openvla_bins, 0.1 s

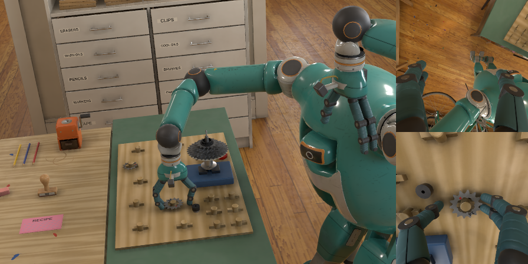R -70 218 1868, 7 88 47, -100 8 -1, 69, tips 0 -44 146, 12 42 146, -12 43 146. L 314 -2 1277, 7 88 47, -42 -40 81, 126, tips 0 75 145, 12 -74 147, -12 -74 147. Base. Camera 1092, -7 -88 -47

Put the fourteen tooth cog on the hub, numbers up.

127 128 128 128 128 128 141 128 128 128 128 128 128 128 128 128 128 128 128 128 128 128 255 128 128 128 128 128 128 128 128 128 128 128 128
